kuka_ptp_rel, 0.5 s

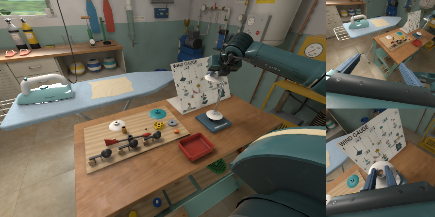R joints 58 93 -47 104 -122 70 53, 468 -590 290, 58 -44 -68, -60 -80 0, 24. L joints -3 70 51 111 -64 90 -30, 370 389 391, 57 -62 -53, -77 -63 -9, 110. Torso joints 389. Base. Head -35 36. Camera 101 -50 533, 67 -46 -58, -57 -82 0

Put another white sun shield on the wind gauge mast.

R: PTP_REL {A1 -2.44, A2 6.55, A3 -5.07, A4 -1.17, A5 3.27, A6 -10.16, A7 -1.34}
R: GRIP(0.0)
